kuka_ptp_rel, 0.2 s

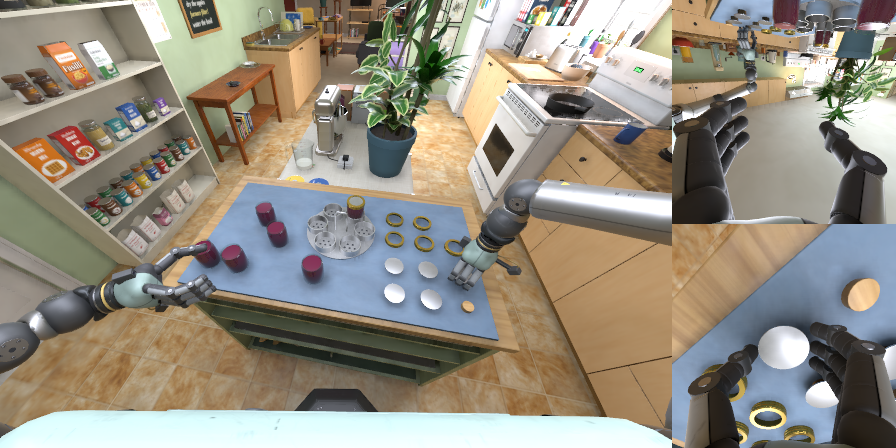R joints 102 59 -126 98 -64 4 -10, 491 -396 920, -2 1 -100, -74 67 2, 59, tips 0 -40 145, 23 38 147, 0 38 147, -23 37 147. L joints 78 105 -120 120 15 52 -30, 390 300 1115, 44 -90 -2, 90 44 1, 84, tips 0 51 145, 23 -50 147, 0 -50 147, -23 -50 147. Torso joints 819. Base. Camera 132 1 1544, 67 1 -74, 1 -100 0

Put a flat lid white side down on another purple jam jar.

R: PTP_REL {A1 -0.06, A2 -0.08, A3 0.00, A4 -0.07, A5 0.05, A6 0.01, A7 0.01}
R: GRIP(57.0)
R: SET_thumb({thumb_x 0.0, thumb_y 2.1, thumb_z 0.0})
R: SET_index({index_x 0.0, index_y -1.1, index_z 0.0})
R: SET_middle({middle_x 0.0, middle_y -1.0, middle_z 0.0})
R: SET_ring({ring_x 0.0, ring_y -1.1, ring_z 0.1})
L: GRIP(84.6)
